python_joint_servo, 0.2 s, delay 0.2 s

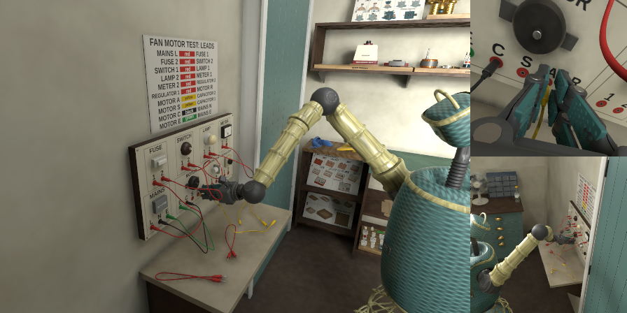R joints 137 9 35 105 -128 -67 -60, 900 -77 963, 89 -35 -28, -32 -93 16, 11. Torso joints 421. Base. Camera 617 921 1500, 15 -93 -34, -99 -17 2
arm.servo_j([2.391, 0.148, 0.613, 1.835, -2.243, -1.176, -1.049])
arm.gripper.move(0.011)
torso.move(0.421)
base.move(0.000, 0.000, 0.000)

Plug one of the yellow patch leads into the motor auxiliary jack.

arm.servo_j([2.365, 0.129, 0.578, 1.846, -2.390, -1.245, -0.946])
arm.gripper.move(0.000)
